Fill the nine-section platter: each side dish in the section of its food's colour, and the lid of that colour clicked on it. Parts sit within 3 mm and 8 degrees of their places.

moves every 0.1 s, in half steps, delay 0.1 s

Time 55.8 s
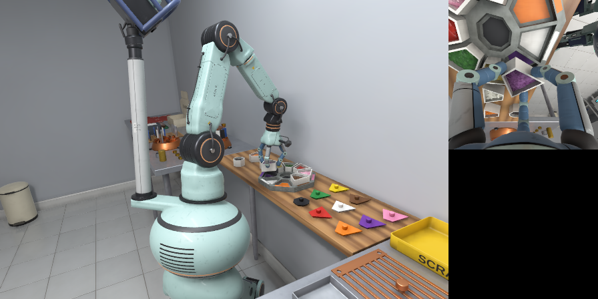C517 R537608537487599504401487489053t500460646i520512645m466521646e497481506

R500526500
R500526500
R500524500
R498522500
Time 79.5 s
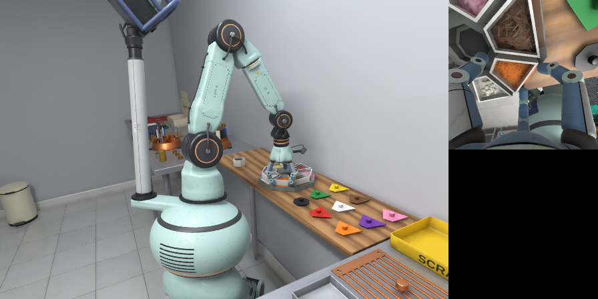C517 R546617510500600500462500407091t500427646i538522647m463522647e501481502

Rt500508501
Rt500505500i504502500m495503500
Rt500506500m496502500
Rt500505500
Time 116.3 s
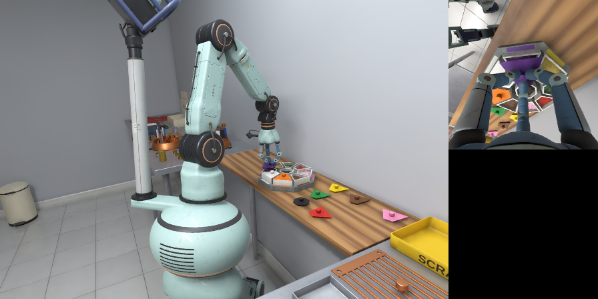C517 R538607540500600500586500552010t500486645i511506644m489506644e492479505

R500524502
R500526500i488494493m512493493
R500526500
R500526500
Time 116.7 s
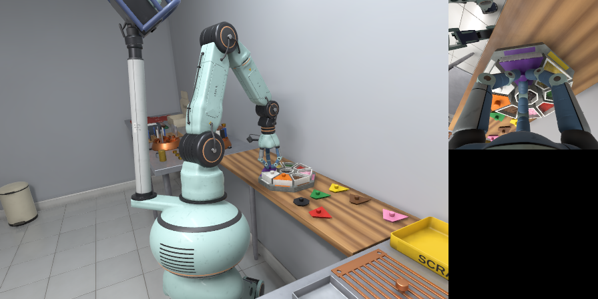C517 R538612540500600500586500550010t500487645i511506644m489506644e495481508

R500528500
R500528500
hold
R500524500
R500514500
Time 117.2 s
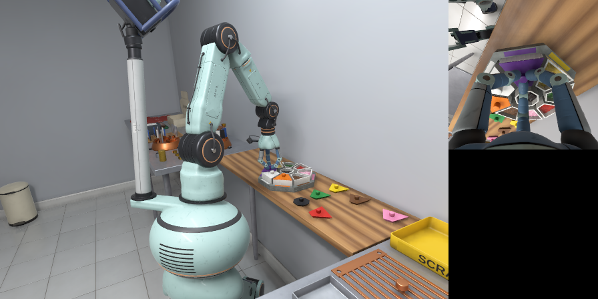C517 R538613540500600500586500550010t500487643i511507643m489507643e496481509

R500500500
R500488500
R500478500
R500480500
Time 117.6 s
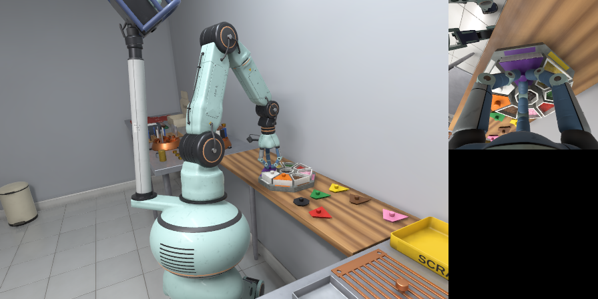C517 R538611540500600500586500550010t500487645i511506644m489506644e495481508

hold
hold
hold
hold
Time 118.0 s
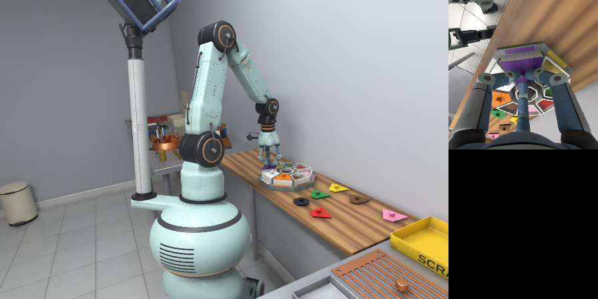C517 R538609540500600500586500550010t500486645i511506644m489506644e494480507

R500504500
R500510500t500508496i489494494m510494494
R500514500t500506497i492495496m508496496
R500514500t500504498i494497497m506497497
Rt500501499i498499499m502499499
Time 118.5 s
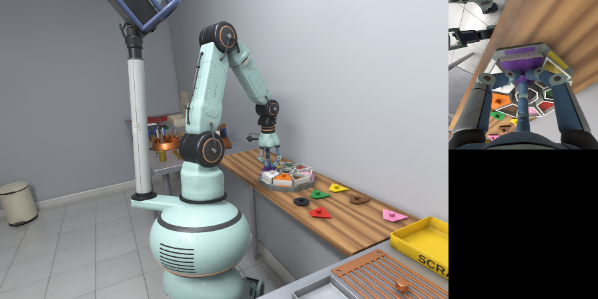C517 R538611540500600500586500550010t500486645i511506644m489506644e495481508

R500502500t500499500i501500500m499500500
Rt500498500i502501500m498501500
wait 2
R500498500t500497500i502502500m498502500
R500488500t500496501i503502501m496502501
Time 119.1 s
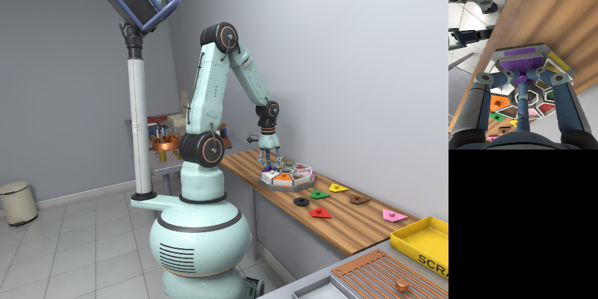C517 R538612540500600500586500550015t500484645i513507644m487507644e496481508

R500478500t500495501i504503501m495503501
R500470500t500496501i504502501m496502501
R500466498i504502501m497502501
R504478484500498500500
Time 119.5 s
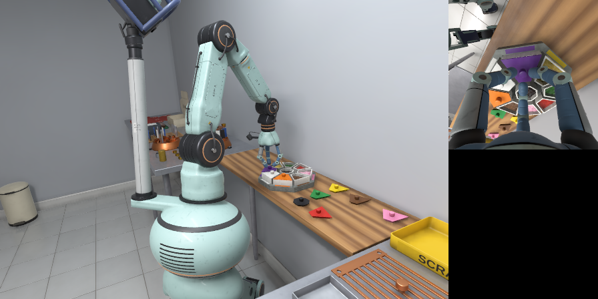C517 R538608540500600500586500550025t500479646i517510645m482510645e493480506

R511494463500496500500i502501501
R524500427498494500500m499501501
R535500396498494500500
R539500380500492500500t500499500
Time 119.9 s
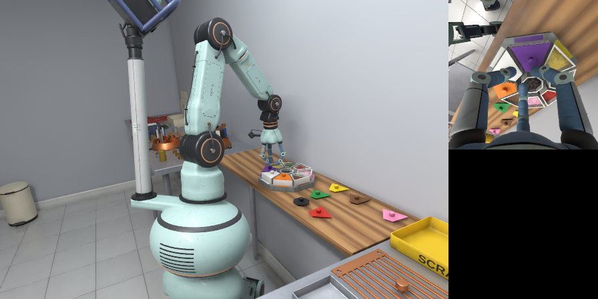C517 R542605528500600500585500553029t500478646i520511646m481511646e491478501

R540500372498490500500
R540502372498492500500
R540506372498492500500
R537520378496490499500
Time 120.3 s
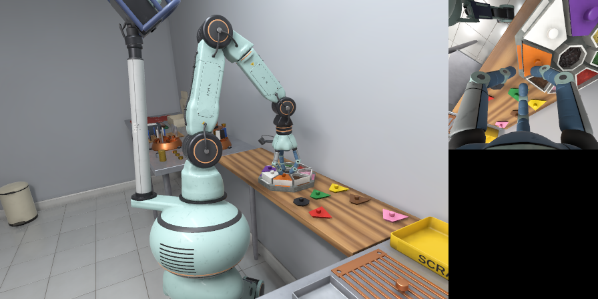C517 R549605505500600501582499558030t500477646i520511646m480512647e493477497

R534534388496492499500
R526536419496494499500
R515528452
R505514480
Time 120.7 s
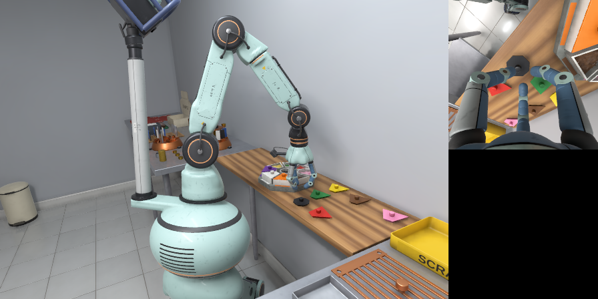C517 R556611482499600501578500563030t500477646i520511646m480512647e504480493

R501504494
hold
hold
R499508504
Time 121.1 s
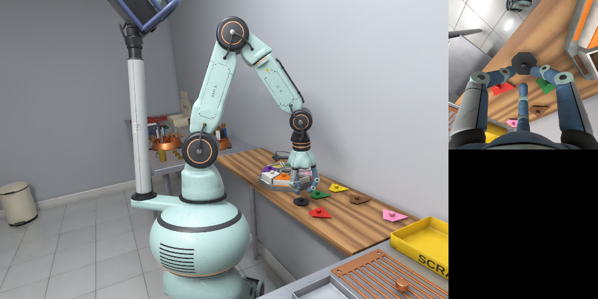C517 R557612480500600500578500563030t500477646i520511646m480512647e507481492

R497516506500500498500
R497530504
R500540500m501499500
R502534500t500503499i495497498m505497498
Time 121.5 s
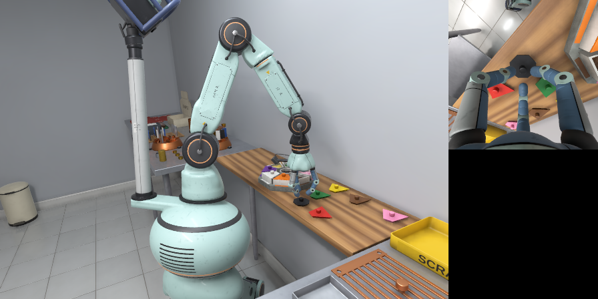C517 R556616480501600500578500563030t500477646i520511646m480512647e509482493

R500522500t500502500i498499500m502499500
Rt500504499i494497498m506497498
R500502500t500498501i501501501m499500501
Rt500500501
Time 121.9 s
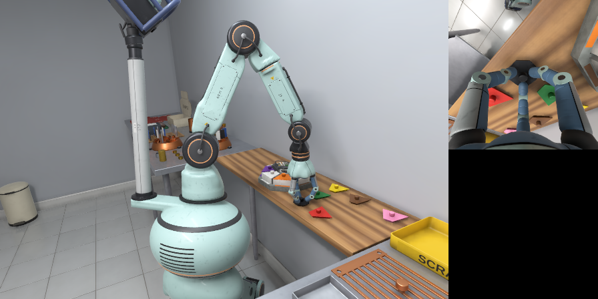C517 R557621480500600500578500563024t500479646i517510646m483510646e514484493

Rt500510501i493496501m502498501
Rm504498500
Rt500505500i496497500
Rt500503500i500500499
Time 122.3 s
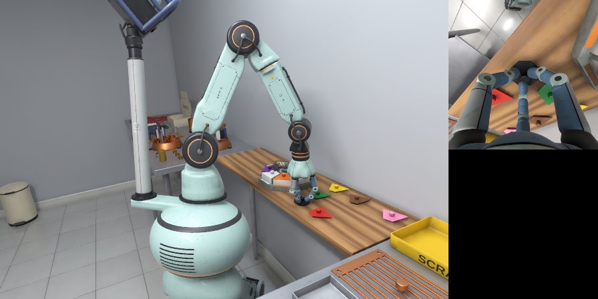C517 R557621480501600500578500563013t500488647i512507647m485508647e514484493

Rt500505498i494497497m507497497
Rt500510495i487493493m512493493
Rt500512493i482490490m517490490
hold
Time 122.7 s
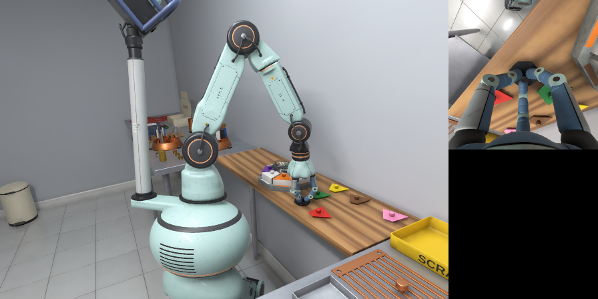C517 R557621480501600500578500563010t500490646i512506646m486507646e514484493

Rm516492491
Ri484492491
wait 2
R500494500
R500484502
R500462516
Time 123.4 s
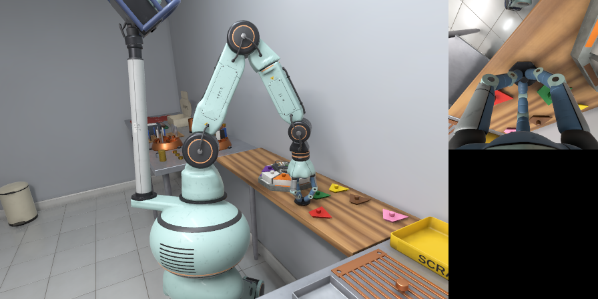C517 R557621480501600500578500563009t500490646i511506646m487507646e514484493

R499444536
R496436570
R494438598
R494458612
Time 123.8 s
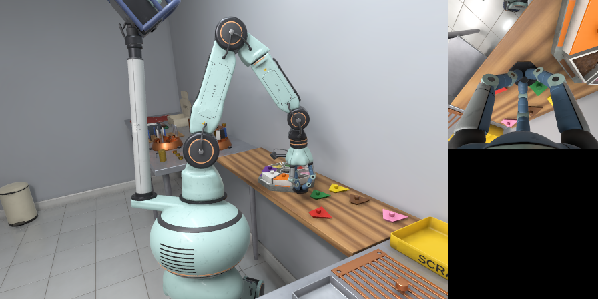C517 R556610488501600500578500563009t500490646i511506646m487507646e503480495

R495476619
R495492621504502503500
R493498620
R493502606
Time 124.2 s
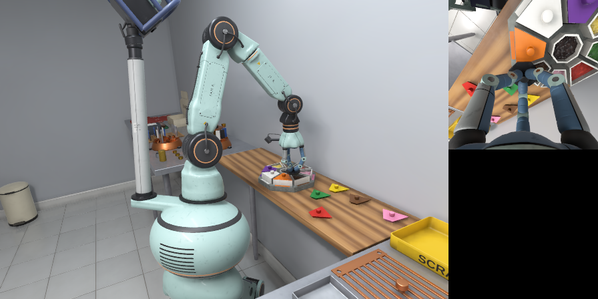C517 R555604516500600499578500562009t500490646i511506646m487507646e497479502

R496502588
R498502556
R498504526
R499510508
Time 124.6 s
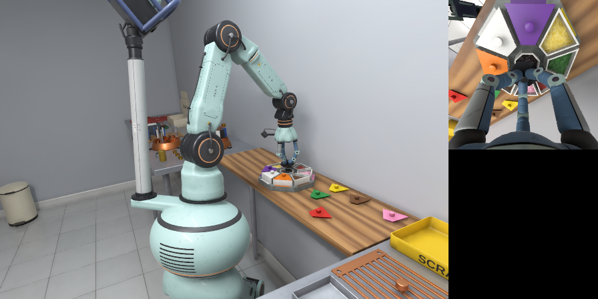C517 R554604532500600499578500562009t500490646i511506646m487507646e499481505

R500514500
R500512500
hold
hold
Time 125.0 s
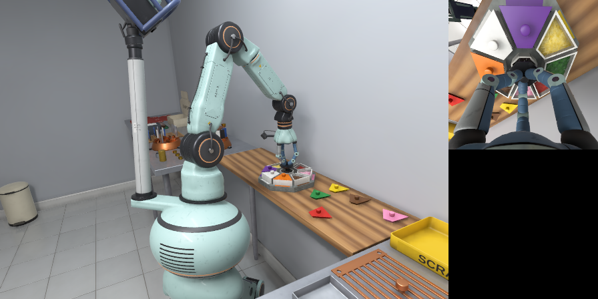C517 R554606533500600500578500562009t500490646i511506646m487507646e500482506

Rt500510495i483492490m517492491
hold
R500504498
R502512498500502500500
R502522498
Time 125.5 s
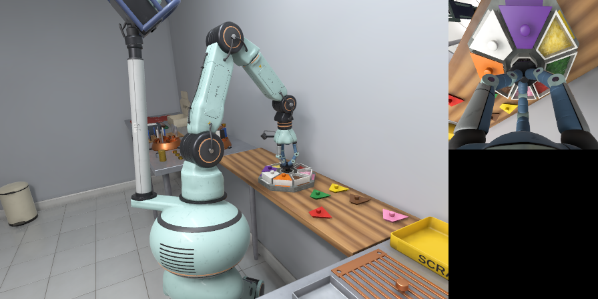C517 R554607533500600500578500562009t500490646i511506646m487507646e501482507

R500528500
R500530500
R500530500
R500526500t500511494i484491491m516492491
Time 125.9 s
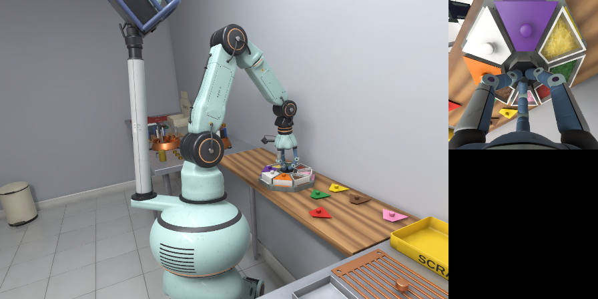C517 R554612532500600500579500562009t500490646i511506646m487507646e504484508

R500530500
R500532500
R500528500
R500518500
R500504500
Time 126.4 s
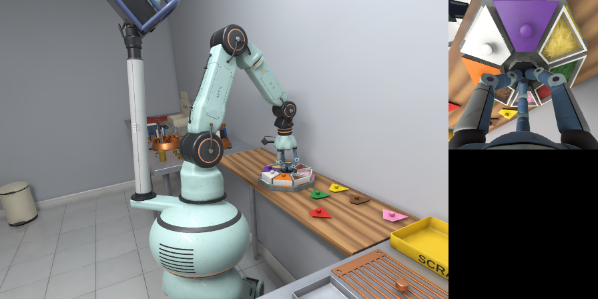C517 R554612532501600501579499562009t500490645i511506645m487507645e504484509

R500490500
R500480500
R500480500
hold
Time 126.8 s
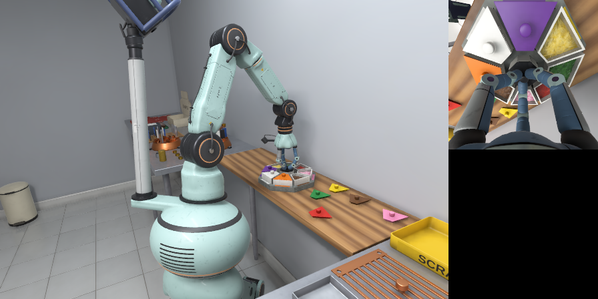C517 R554610533500600500579500562009t500490646i511506646m487507646e502483508

hold
hold
hold
R500506500
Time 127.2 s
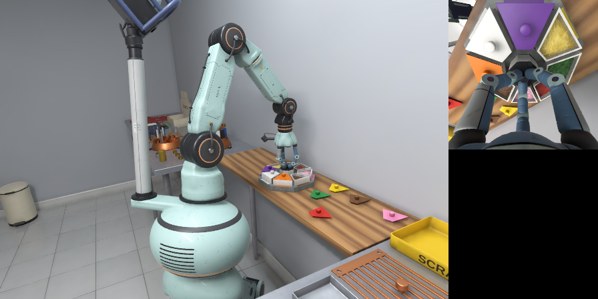C517 R554609533500600500579500561009t500490646i511506646m487507646e502482507

R500512500t500508496i488494493m512494494
R500514500t500503499i496498498m504498498
R500512500t500499500i501500500m499500500
Rt500497500i503501500m497502500
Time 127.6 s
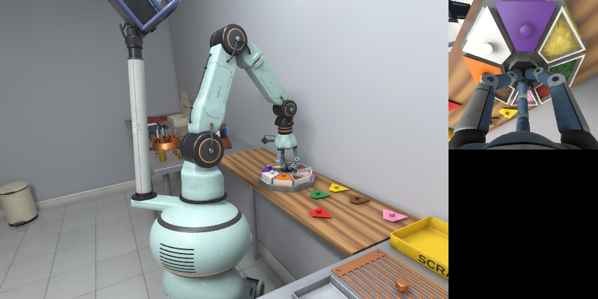C517 R554612533500600500579500562011t500489646i512506646m486507646e503483508

R500502500t500495500i504503500m496503500
Rt500492500i506504500m495504500
Rt500491501i506505501
Rt500492501i505504501m496503501
